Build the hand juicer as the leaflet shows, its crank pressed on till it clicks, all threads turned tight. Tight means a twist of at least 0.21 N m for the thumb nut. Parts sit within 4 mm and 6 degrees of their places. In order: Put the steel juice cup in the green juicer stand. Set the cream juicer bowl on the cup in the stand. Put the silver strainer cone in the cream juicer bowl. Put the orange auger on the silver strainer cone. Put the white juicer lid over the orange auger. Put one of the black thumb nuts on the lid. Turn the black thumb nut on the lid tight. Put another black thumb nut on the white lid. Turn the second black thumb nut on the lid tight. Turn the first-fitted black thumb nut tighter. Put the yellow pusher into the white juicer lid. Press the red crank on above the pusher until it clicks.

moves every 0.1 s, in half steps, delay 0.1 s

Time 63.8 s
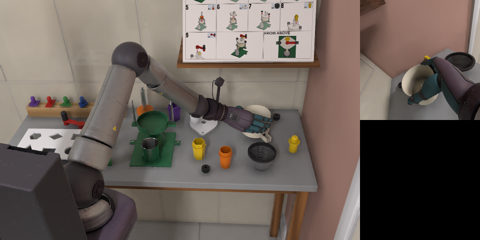C538 R554713528556551565576499435096t516489623i521608623m503605625r487602622l473597606e457621478

R374456475507466498500
R369444481506478497500
R366436489506490497500
R369428492504502498500
R371422491504512498500
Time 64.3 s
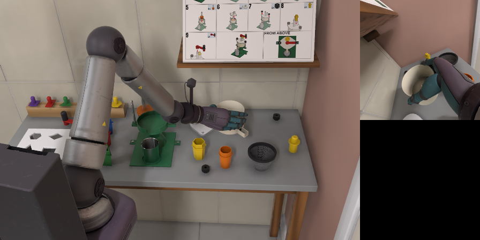C538 R530704525546548575585500448096t516489623i521608623m503605625r487602622l473597606e448609471

R382418484501518499500
R398420475501520499500
R425426461500522500500
R452434443500520500500
R473444429500518500500t499530504i498479505m502488501r502494501
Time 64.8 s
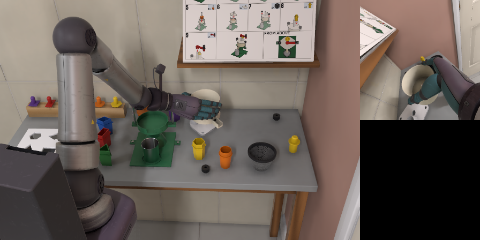C538 R510688520555546570579500438096t516489623i521608623m503605625r487602622l473597606e433597458

R483456420500516500500
R475468426500518500500
R456480438499520501500
R426490460499524501500
R393496478497528503500
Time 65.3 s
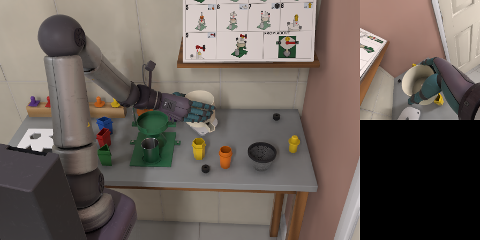C538 R502681505564547561569500428096t515489623i521608623m504605626r487602622l473597606e429590444

R368502496496532504500
R355506511495534506500
R356510528496536507500
R362514542495538509500
R382518558495538509500
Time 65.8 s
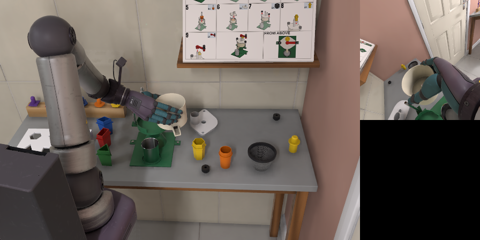C538 R479681506574550546553500415096t515489623i521608623m504605626r487602622l473597606e424591448

R410522572495536509500
R443526581496534510500
R470532586498530509500
R491538575498524509500t500529504i497478505
R503542557499516507500
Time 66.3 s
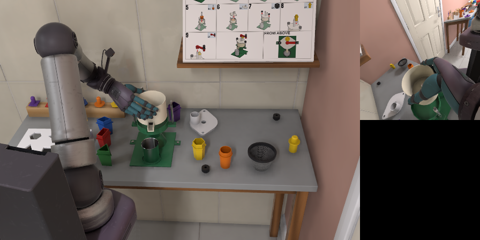C538 R464686520579556525531499405096t515489623i521608623m504605626r487602622l473598606e419602465

R507536534500510503500
hold
hold
hold
hold
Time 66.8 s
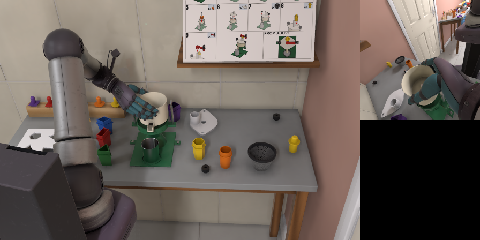C538 R465692526580557520525500403096t515489623i520608623m504604626r487602622l473598606e419611474

R501498499
hold
R501498499
hold
R501500499
hold
hold
R501498499
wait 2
R500500497t499528504i499477505r501494501
R496504496499500501500
R494508495
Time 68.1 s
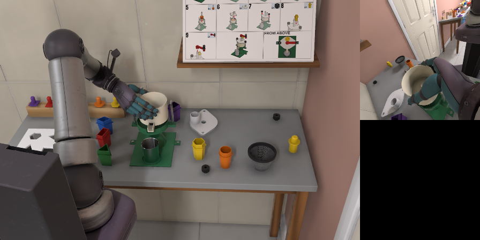C538 R465692527580557520525500403096t515489623i520607623m504604626r487602622l473598605e420611474

R494510495
R496510496
R498512496
R500512497
R500512497
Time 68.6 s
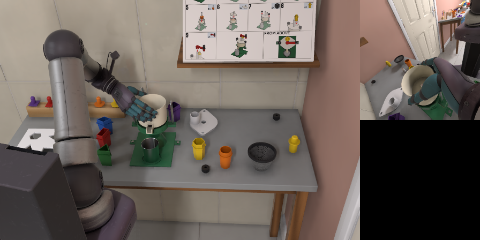C538 R464695526579558520525499403096t515489623i521607624m504604626r487602622l473598605e419612475

R500512497
R501512499
R501512499
R501512499
R501512499
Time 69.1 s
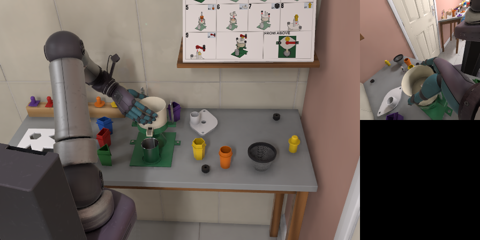C538 R464697526579557520525499403096t515489623i521607624m504604626r487602622l473598605e419613476

R501512496
hold
R503498497
hold
hold
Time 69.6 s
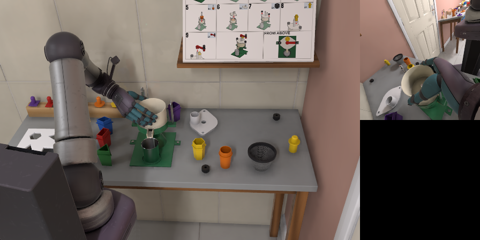C538 R464699526579557520525499403096t515488623i521606624m504604626r488602622l473599605e419614477

Rt501529504m501490500r500494501
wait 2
Rt500521504i498484504m501492501r500496501
Rt500507502i499495502m500497501r500499500l500501500
Rt500499500i500501499m500501500r500501500
Rt500498499i500502498m500503499r500503500l500502499
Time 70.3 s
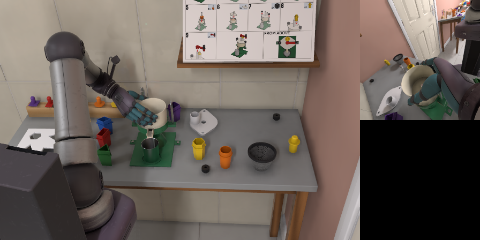C538 R464698526579558520525499403096t515487623i521609623m504605626r487602622l473599605e419614477

Rt500497499i500506496m500505497r500505499l500504498
R501496499501500501500t501491494i500513491m500512493r500513495l500514491
R503472497t501491493i500514489m500508495
R504446496501498501500t500500499i500502497m500500501r500503499l499504497
R512426490499494504500t500506503i500492504
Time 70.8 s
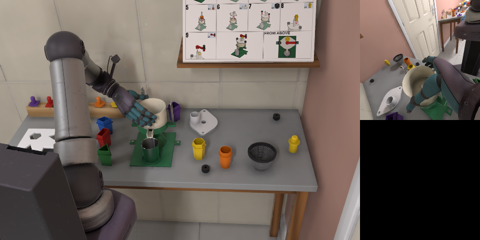C538 R464695526579558520525499403096t516476617i521621614m504614620r487614618l472611597e419612475

R525420482498488509500t500507504i500489508m500496503l499498502
R552426466494478516500i500493505l499502498
R578438452491466524500t500502501
R609454437487454532500
R630472426483446536500
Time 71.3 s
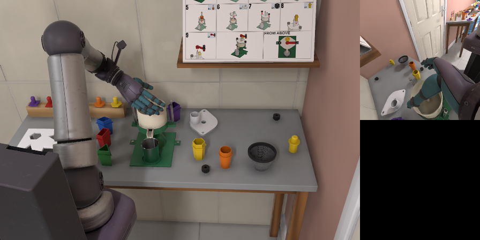C538 R474682520567568530541499409096t516483621i521610622m504611623r487611619l472607601e427598459

R646492419478444536500
R653512418475444537500
R656532420472446534500
R656546420472448531500
R655556425470448527500
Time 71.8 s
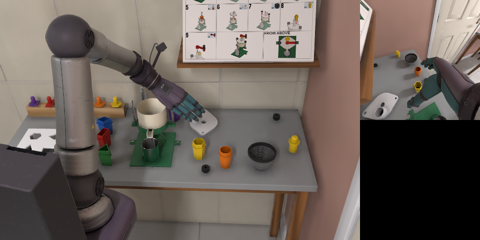C538 R500685507538585536570500428096t516484621i521610622m504611623r487611619l472607601e436589442

R654564429467448524500
R656568439466446523500
R656572450463448520500e594534534
R654570461464450516500e607546537
R649568473464454513500e614556536
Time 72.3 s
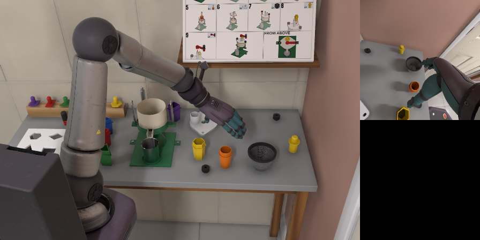C538 R530698494511597524591500458096t515484621i521610622m504611623r487611619l472607601e450591441

R635560482467458510500e612560529
R618554489471464508500
R597544494476472505500
R575534498480478504500
R547522499
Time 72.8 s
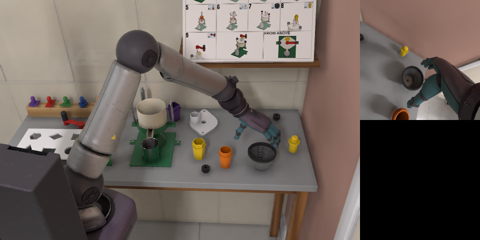C538 R555710491500600503599501485096t516484621i521610622m504611623r487611619l472607601e473604446

hold
hold
R501498499
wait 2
R497514500499498499500
R496530502t500504502i500494503m500494502r500495502l500494503
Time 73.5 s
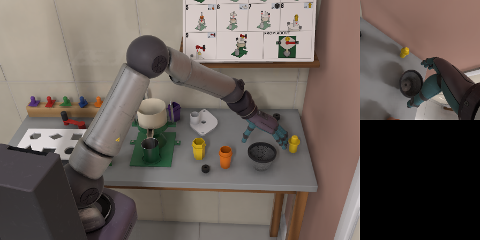C538 R558711491500600500599500488096t516484621i521610622m504611623r487611619l472607601e476606447

R496542502t500505502
R497546500t500506502r500495502l500495503
R499540499t500505501i500495501m500496500r500496501l500495503
R499532499i500495501m500495500r500494500l500495502
R499520499t499501500m500495500l500496502
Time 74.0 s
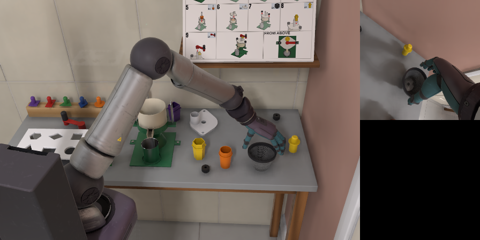C538 R558719491500600499599500488096t516490623i521601626m504603625r487604622l473597606e478609451

Rt499505501i500503499m500495500r500496500l500498501
Rt500505501i500506498m500495500r500495500l500490502
Rt500505501m500495500r500495500l500496501
Rt500506501i500503499m500499500r500497500l500505498
Rt500513502i500499500m500497500
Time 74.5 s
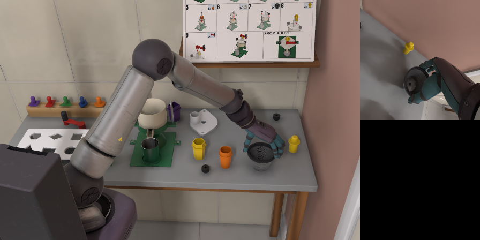C538 R558721491500600499599500488092t515492623i521599626m504598625r487596622l473588609e478610451

Rt500520503i500495502m500495501
Rt500521503i500494502m500493501
Rt500520502i500493501m500492500r500499500
Rt500518502m500491500r500497500
R496490499
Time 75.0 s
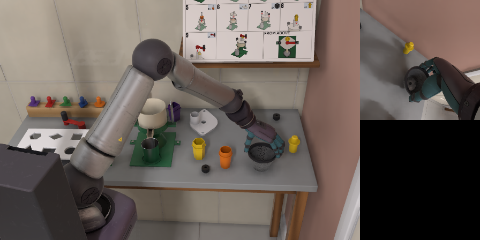C538 R558721491500600499599500488089t515495624i521599626m504600625r487597622l473596606e478610451

R487470499500496500500t500519502r500497500
R472444501500492500500e468462479
R451416504501484499500r500499500
R428400505500478500500
R408394509500472500500
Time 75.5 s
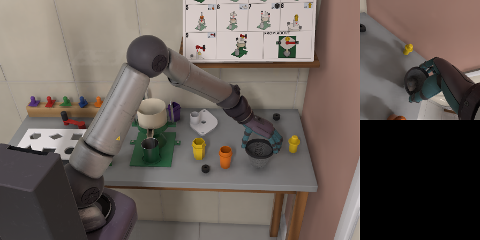C538 R553712492500600500600500494089t515494624i521598627m504599625r487595621l473596606e472602446

R397396509500470500500
R387400514500468500500
R383406518500468500500
R378412524500470500500
R373424530500472500500
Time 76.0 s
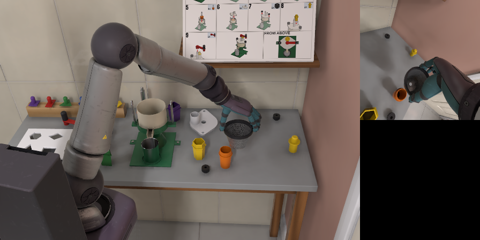C538 R535694494501600500599499512089t515494624i521598627m504599625r487595621l473596606e459591435

R369434537499476501500
R366446540499478501500
R365454545499482501500
R363458543501484501500
R362454542501484501500
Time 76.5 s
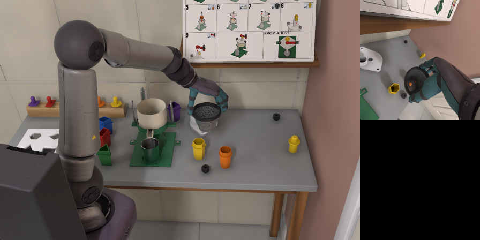C538 R509681501501600499596499529089t515494624i521598627m504599625r487595621l473596606e444585425

R363452541500480500500
R366452546500478500500
R372460557500474500500
R382470571499474501500
R393486579500474503500
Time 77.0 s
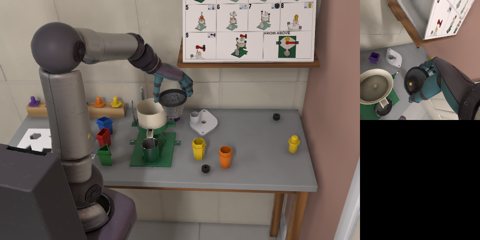C538 R480672512501600500590499543089t515494624i521598627m504599625r487595621l473596606e436584420

R412502579500476503500
R434516567501480501500
R456528549500486500500
R473528530500492500500
hold
